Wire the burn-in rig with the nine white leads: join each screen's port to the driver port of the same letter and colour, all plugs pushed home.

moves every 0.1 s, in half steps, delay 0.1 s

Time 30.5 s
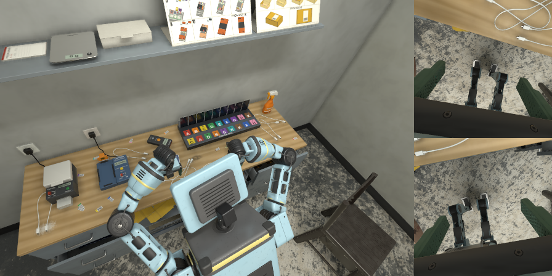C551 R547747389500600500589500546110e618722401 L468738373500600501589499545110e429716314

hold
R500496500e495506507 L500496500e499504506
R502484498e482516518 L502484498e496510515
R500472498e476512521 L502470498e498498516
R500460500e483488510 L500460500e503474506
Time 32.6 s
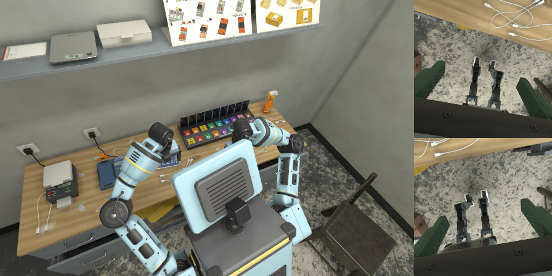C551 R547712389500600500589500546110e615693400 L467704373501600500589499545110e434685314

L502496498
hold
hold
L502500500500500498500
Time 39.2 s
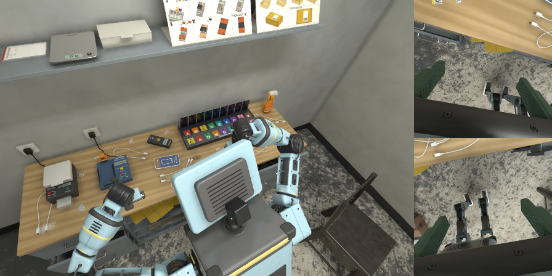C551 R547712389500600500589500546110e615694400 L428734340488596524589500545110e407712262

B518514497
L494504503498500498500 B526520496
L494504503 B532525495
B538529494
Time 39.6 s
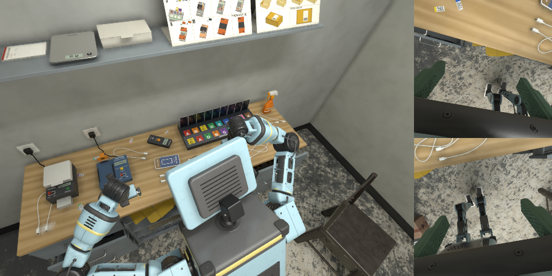C551 R540712393499600500589500545110e608694403 L421733344488597523590500544110e399711267

B542532493
B544534493
B545535493
B544534494
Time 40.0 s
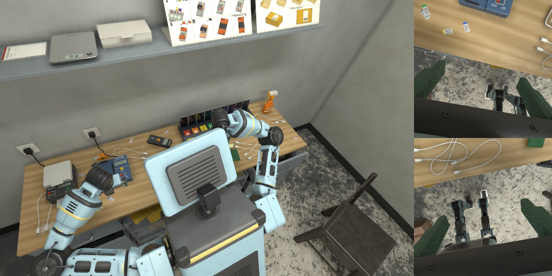C551 R522712403500600500590500544110e590694412 L402733357489597523591500542110e378711280

B543533494
B539530494
B533525495
B528521496
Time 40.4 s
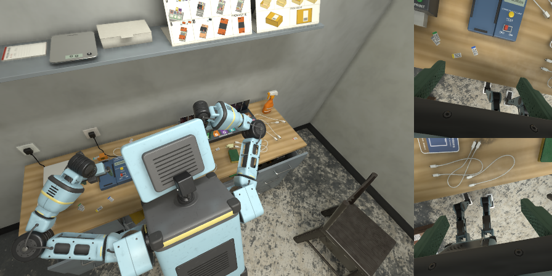C551 R502712414500600500591500542110e571694421 L381734370490597523591500541110e357711294

B521516497
B513510498
hold
hold
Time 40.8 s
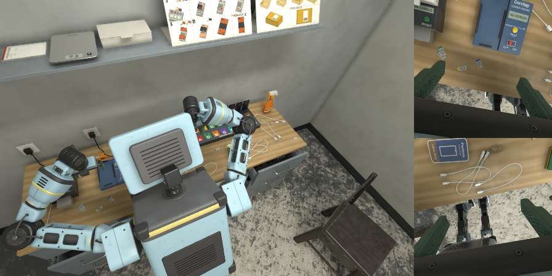C551 R492712420500600500591500541110e561694426 L371734377490597523592500540110e346711301

hold
hold
hold
hold
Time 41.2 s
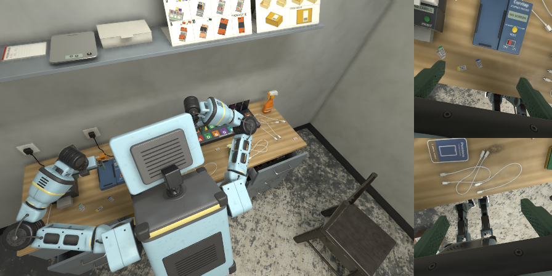C551 R494712419500600500591500541110e562693426 L372733377490597524592500540110e346711301

hold
hold
R496504500500504502497
R490512499499508504490e507494495
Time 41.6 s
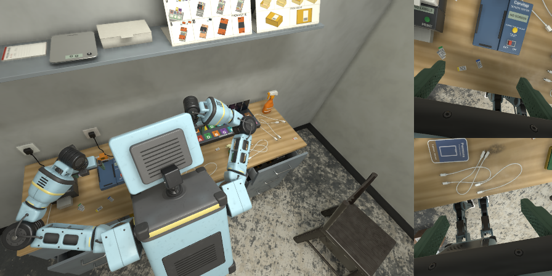C551 R493712419500600500591500541110e561694426 L372733377490597523592500540110e346711301

R484520498497516506500e515490492
R478526499495522511491e515492492
R471534498494528513500e514504498
R468538498494532515490e510512503
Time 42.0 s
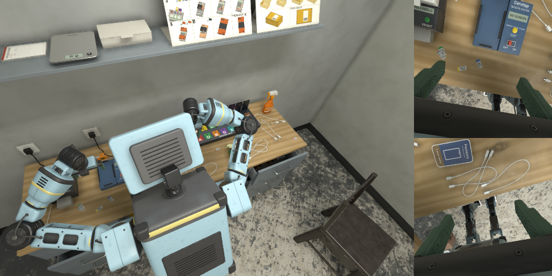C551 R490716419495600499595506530091e564692425 L371733377490597524592500540110e346711301

R466540498492532515500
R466542498490532515490
R466542498488534516500
R466540498488532514491
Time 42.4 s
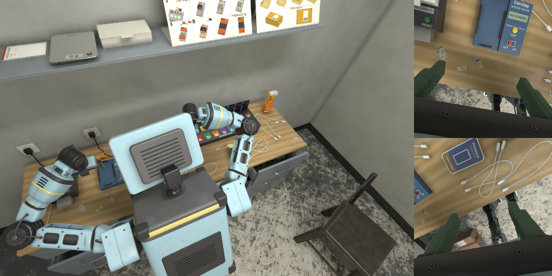C551 R482725419483598495598518506071e565696426 L371734377490597523592500540110e346711301

R465542496488532514500
R468542498488532514496
R469542498486532514500
R471544498484532514500e509524505
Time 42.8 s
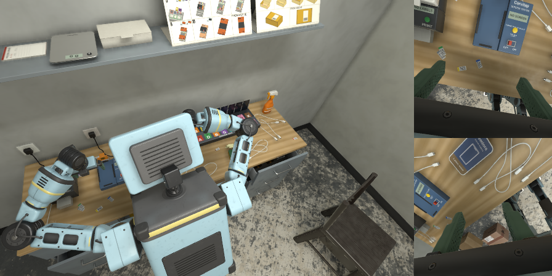C551 R475734418471595492594527479058e566701428 L371734377490597523592500540110e346711301

R473548497484530514500e514520502
R476548499483530512500e513526504
R477548497481530512500e509530505
R477548497481530512500
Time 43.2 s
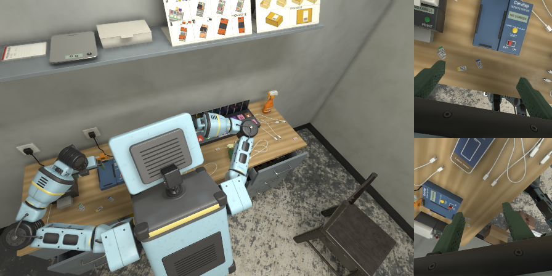C551 R469744418459590488583532454058e568706429 L371733377490597524592500540110e346711301

R478548499479528513500
R476548499479528513500
R476550499479528511500
R477548497477528511500
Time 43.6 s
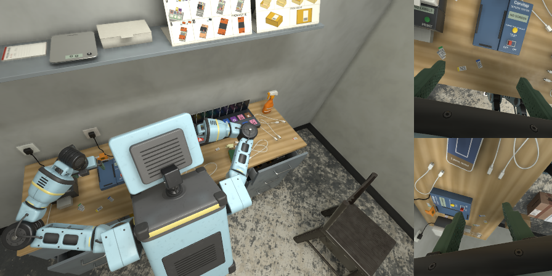C551 R464755417448584485568530433058e570714430 L371734377490597523592500540110e346711301

R477548497475528511500
R478550499475526511500
R478550499475524511500
R478548499475524509500e498530502
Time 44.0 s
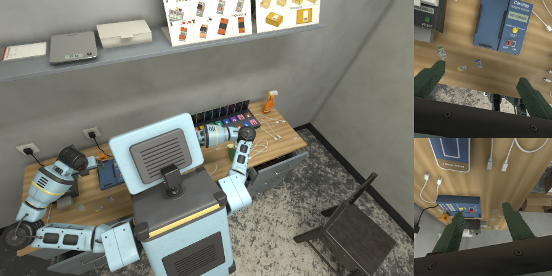C551 R459766417438576482550521416058e570722431 L371734377490597523592500540110e346711301

R478548499475524509500
R480550499477522509500
R484554498481516506500
R488556499484512504500
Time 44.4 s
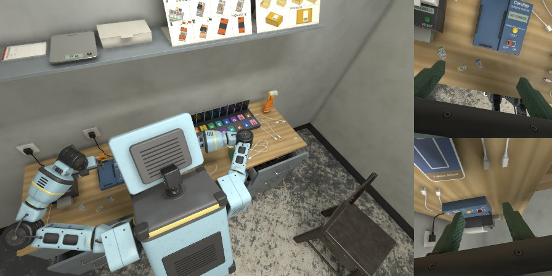C551 R454777416429568480533507406058e570730432 L371734377490597523592500540110e346711301

R494554499490508503500
R498544498
R500532500
R500522500
